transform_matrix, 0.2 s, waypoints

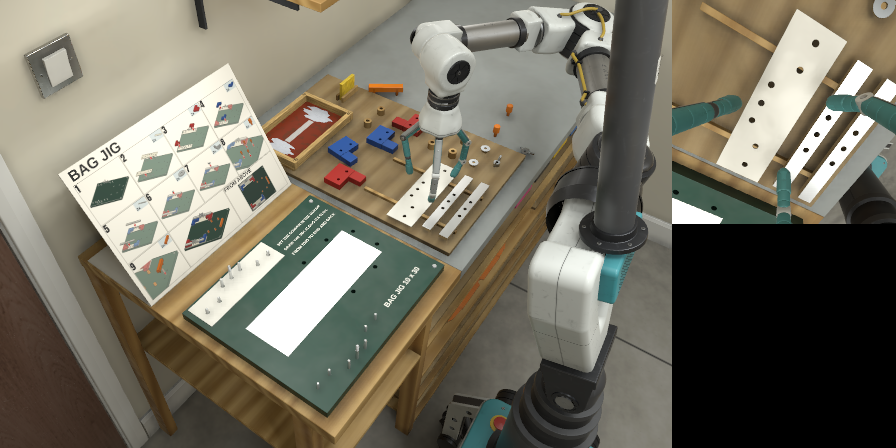R 413 -244 66, 0 0 -100, -100 8 0, 94, tips 0 -53 199, 46 27 199, -46 26 200. Base. Camera 56 705 1004, 36 -57 -73, -85 -53 -1
matrix: -0.077 -0.997 0.001 0.413 -0.997 0.077 0.003 -0.244 -0.003 0.000 -1.000 0.066; gripper: 0.094; thumb: 0.000 -0.053 0.199; index: 0.046 0.027 0.199; middle: -0.046 0.026 0.200
base: 0.000 0.000 0.000

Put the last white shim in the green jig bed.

matrix: -0.077 -0.997 -0.003 0.414 -0.997 0.077 -0.007 -0.244 0.008 0.002 -1.000 0.047; gripper: 0.093; thumb: 0.000 -0.053 0.200; index: 0.046 0.026 0.199; middle: -0.047 0.027 0.200
